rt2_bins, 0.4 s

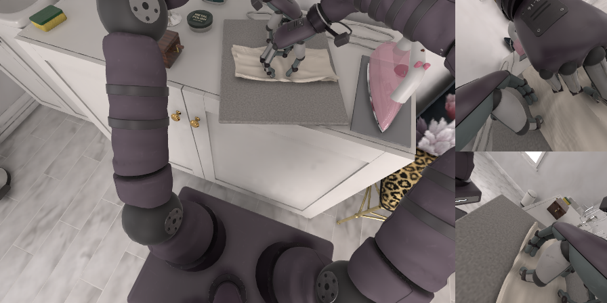R 556 60 889, 0 1 -100, -29 96 1, 30, tips 15 19 139, 23 64 140, 6 64 140, -9 33 70, -23 31 62. L 669 93 890, 1 -1 -100, -30 96 -1, 30, tips 15 -19 139, 23 -64 140, 7 -64 140, -9 -33 70, -23 -32 62. Camera 31 23 1357, 43 17 -89, 36 -93 0

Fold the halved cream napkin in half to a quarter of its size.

0 128 128 127 128 128 128 187 128 128 128 128 128 128 128 128 128 128 128 128 128 128 128 128 128 128 128 128 128 230 128 125 128 128 131 128 128 131 128 128 128 128 128 128 128
